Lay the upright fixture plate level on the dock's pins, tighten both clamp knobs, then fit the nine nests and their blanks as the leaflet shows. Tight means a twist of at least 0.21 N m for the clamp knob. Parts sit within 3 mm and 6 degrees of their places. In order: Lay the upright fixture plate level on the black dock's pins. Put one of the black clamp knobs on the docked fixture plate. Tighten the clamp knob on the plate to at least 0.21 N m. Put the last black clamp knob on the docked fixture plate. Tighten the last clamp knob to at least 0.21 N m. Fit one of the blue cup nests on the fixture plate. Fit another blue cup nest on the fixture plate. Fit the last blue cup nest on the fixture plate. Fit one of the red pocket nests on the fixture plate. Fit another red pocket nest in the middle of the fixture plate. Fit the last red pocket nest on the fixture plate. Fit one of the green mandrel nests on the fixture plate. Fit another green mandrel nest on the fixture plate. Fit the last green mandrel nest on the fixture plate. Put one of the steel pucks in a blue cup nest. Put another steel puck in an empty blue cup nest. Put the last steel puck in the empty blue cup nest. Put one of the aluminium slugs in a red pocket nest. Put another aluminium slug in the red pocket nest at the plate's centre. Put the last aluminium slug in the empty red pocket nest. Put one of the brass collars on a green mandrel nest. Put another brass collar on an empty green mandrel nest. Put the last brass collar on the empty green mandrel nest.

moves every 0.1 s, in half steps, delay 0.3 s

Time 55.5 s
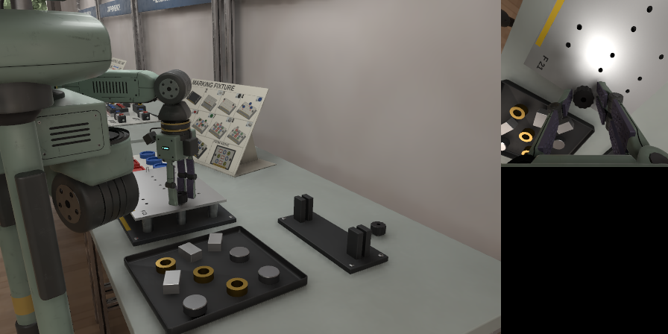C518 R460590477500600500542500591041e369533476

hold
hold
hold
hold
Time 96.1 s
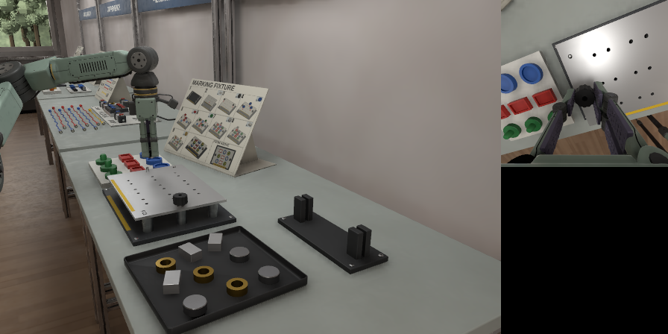C518 R429580538500600500515500401030e340534537

hold
hold
hold
hold
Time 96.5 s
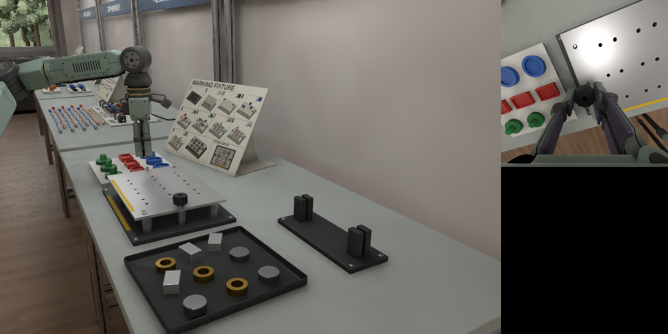C518 R425580540500600500515500401030e336534539

R506512494
R510526489
R507530492
R501522497
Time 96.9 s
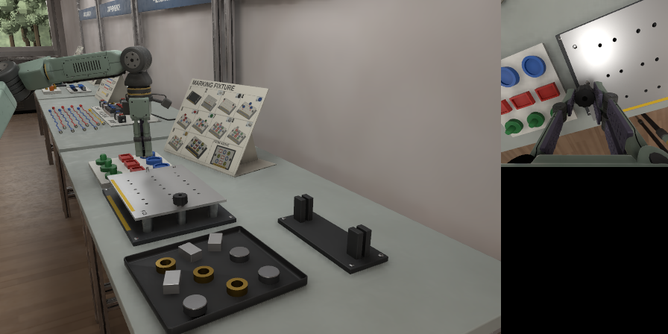C518 R425580540500600500515500401030e336534538

R500512500
hold
hold
hold
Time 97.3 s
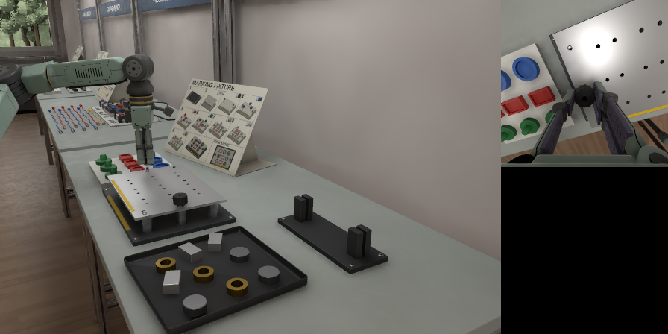C518 R426586538500600500515500401030e337535539

R500502500
R500506500
R500508500
R500508500
R500508500
R500510500
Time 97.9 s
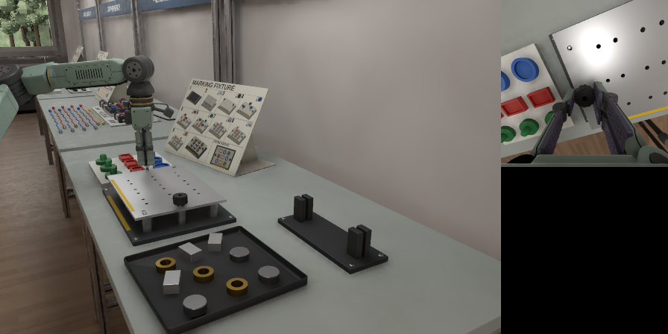C518 R426587538500600500515500401030e336536540

R500510500
R500508500
R500506500
hold
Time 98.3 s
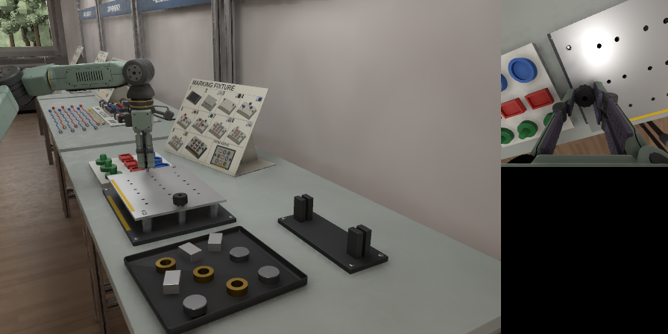C518 R426588538500600500515500401030e336537540

hold
R498502501500544500500
R498502501500588500500
R498502501500604500500
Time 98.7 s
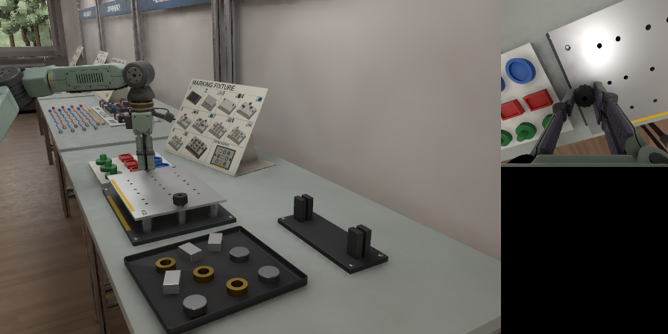C518 R426590538500600500515500401030e336537540

R498502501500606500500
R498502501500604500500
R498502501500606500500e501506502
R498502501501606502500e502496499
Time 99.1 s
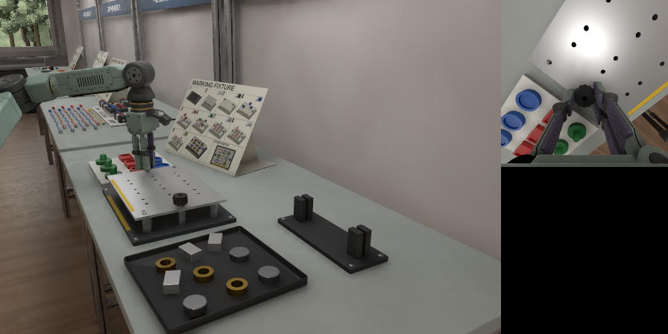C518 R426590538500600500457500410030e337542542

R498502501501604502500e501504502
R499502503500606500500e499496498
R499502503500606500500
R499502503500606500500e497498499
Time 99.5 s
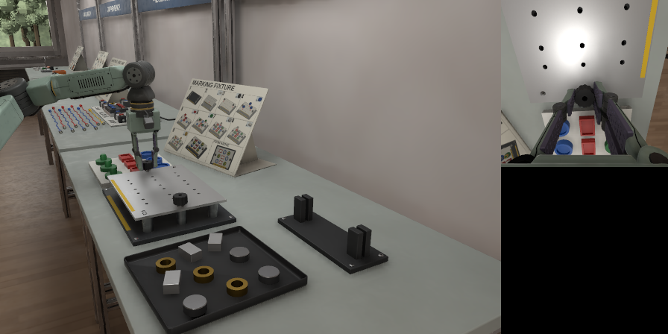C518 R426590538500600500403500476030e338546543

R499502503500604500500e496492498
R499502503502606499500
R499502503502606499500
R499502503502606499500e501506502
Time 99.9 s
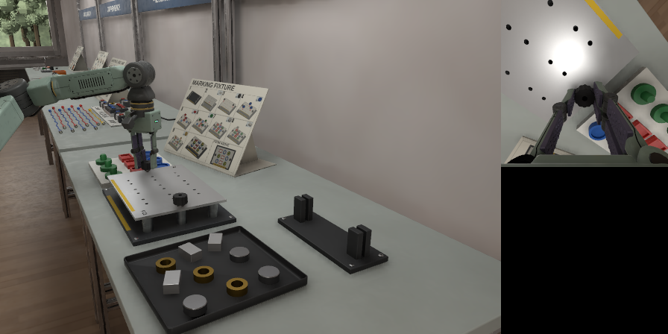C518 R426590538500600499414500552030e338545543

R499502503500598500514e499492498
R499502503500560500511
R501502502500522500500
hold
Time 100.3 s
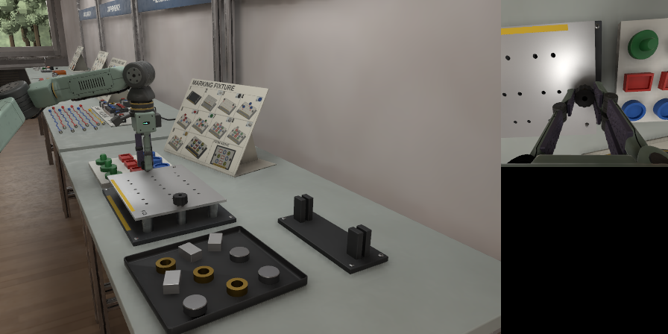C518 R426590538500600500466500594031e338547543

R500500500502492499500
R500500500502454499500
R500500500500414500500
R500500500500394500500e493462488
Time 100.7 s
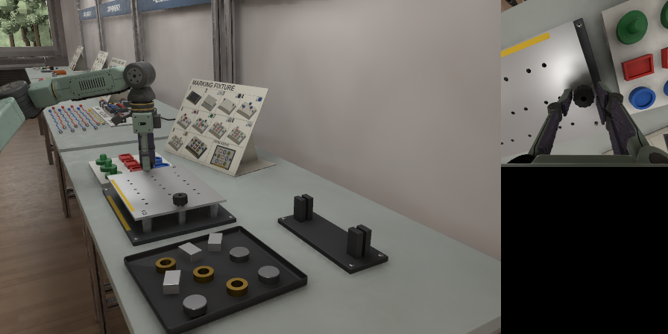C518 R426590538500600500482500598041e338547543

R500498500500390500500
R499498498500390500500
R500500500500390500500
R500500500499392498500e497490495
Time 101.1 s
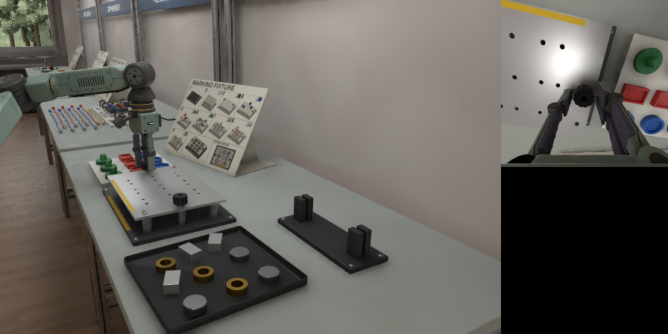C518 R426590538500600500422500562041e337540541

R500500500499392498500e496496498
R500500500500390500500e499508503
R500500500500392500500
R500500500500392500500e498502501
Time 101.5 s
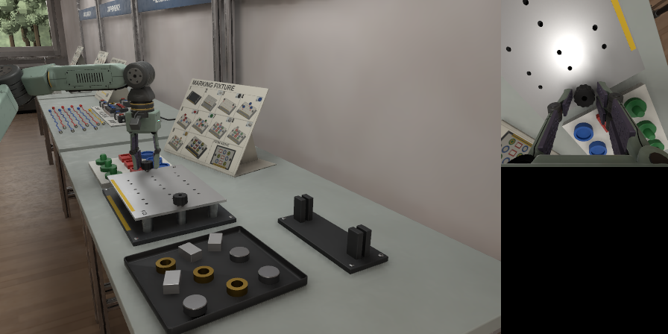C518 R426590538500600500400500495041e336536540

R500500500500390500500e501502502
R500500500500392500500e499496498
R500500500500390500500e500500500
R500500500500388500500e500502500
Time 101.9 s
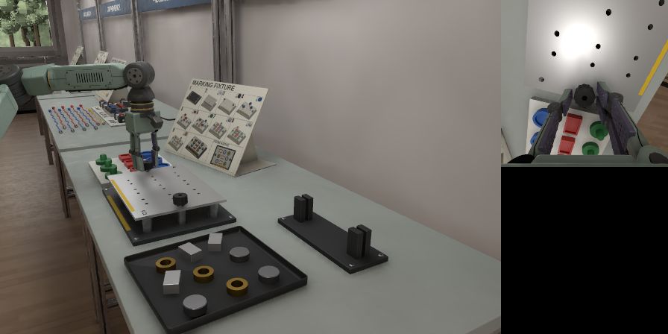C518 R426590538500600500435500424041e336536539

R500500500500392500500e502508503
R500500500500390500500
R500500500500390500500e501502502
R500500500500390500500e500500500
